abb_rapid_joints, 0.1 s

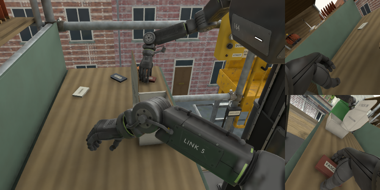R joints -11 54 -2 78 99 -69 -92, 343 -419 31, -4 6 -100, 36 93 4, 69, tips 13 -1 105, 17 80 105, 4 80 106, -10 81 102, -23 81 89. L joints 23 39 -41 106 26 -50 24, 536 142 137, 19 -8 -98, -90 39 -21, 26, tips 13 -20 104, 18 -59 105, 3 -59 105, -10 -59 102, -23 -61 91. Torso joints 841. Base. Camera 478 535 559, -9 -83 -56, -100 10 1
T_ROB_R: MoveAbsJ [-11.3,54.1,-2.4,78.1,98.8,-69.1,-91.7], vmax, fine, tool0;
T_ROB_R: g_MoveTo 69.0;
T_ROB_R: Set_thumb [12.8,-1.5,104.9];
T_ROB_R: Set_index [17.4,80.1,105.4];
T_ROB_R: Set_middle [3.6,80.2,105.5];
T_ROB_R: Set_ring [-10.1,80.7,102.4];
T_ROB_R: Set_little [-23.1,80.6,89.2];
T_ROB_L: MoveAbsJ [22.8,38.5,-41.0,105.7,25.6,-50.3,24.2], vmax, fine, tool0;
T_ROB_L: g_MoveTo 26.3;
T_ROB_L: Set_thumb [12.7,-19.8,104.3];
T_ROB_L: Set_index [17.5,-58.8,105.1];
T_ROB_L: Set_middle [3.4,-58.6,105.4];
T_ROB_L: Set_ring [-10.3,-58.9,102.1];
T_ROB_L: Set_little [-22.7,-61.0,91.4];
Set_torso [841.2];
Set_base [0.0,0.0,0.0];

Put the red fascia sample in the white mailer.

T_ROB_R: MoveAbsJ [-11.3,54.1,-2.4,78.1,98.9,-69.1,-91.8], vmax, fine, tool0;
T_ROB_R: g_MoveTo 61.8;
T_ROB_R: Set_thumb [12.8,1.5,104.9];
T_ROB_R: Set_index [17.4,75.2,105.4];
T_ROB_R: Set_middle [3.6,75.3,105.5];
T_ROB_R: Set_ring [-10.1,76.8,102.4];
T_ROB_R: Set_little [-23.1,69.1,92.0];
T_ROB_L: g_MoveTo 26.1;
T_ROB_L: Set_thumb [12.8,-20.1,104.2];
T_ROB_L: Set_index [17.7,-59.1,105.4];
T_ROB_L: Set_middle [3.4,-57.9,105.2];
T_ROB_L: Set_little [-22.8,-60.3,91.3];
